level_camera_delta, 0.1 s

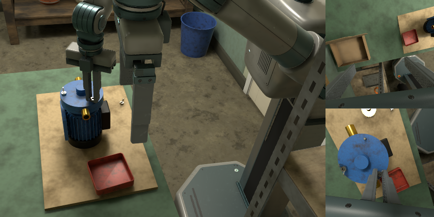R -143 714 830, 0 100 0, 97 0 -23, 13. L -12 388 439, 0 100 0, -20 0 98, 128. Camera 1761, 6 66 74, 100 -9 0

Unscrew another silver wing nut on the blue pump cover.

R500500500500434500487 L500500500500500500500
